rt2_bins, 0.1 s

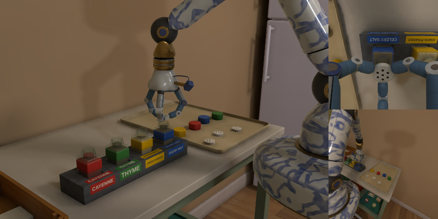R 457 208 116, 2 -1 -100, 48 88 0, 30, tips 0 -24 132, 20 11 131, -20 11 132. Base. Camera -204 930 444, 64 -71 -29, -74 -67 0

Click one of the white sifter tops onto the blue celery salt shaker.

0 128 128 125 128 128 128 227 128 128 128 128 128 128 128 128 128 128 128 128
